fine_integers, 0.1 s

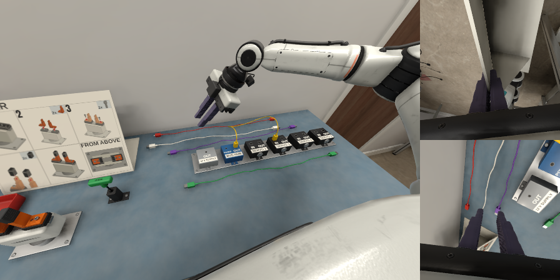R 549 -137 1012, 29 45 -84, -94 -1 -33, 28. L 18 616 809, -21 -49 -85, 96 5 -27, 3. Base. Head -20 46. Camera 146 -27 1332, 65 -24 -72, -34 -94 0
54934,-13669,101176,-19084,17345,1263,2789,1790,61630,80877,19039,21406,-7864,278,0,0,0,-3511,8002

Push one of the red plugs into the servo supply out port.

57153,-10689,100208,-17388,18163,2199,2789,1799,61623,80960,19030,21409,-7880,43,-2,0,0,-3488,7987
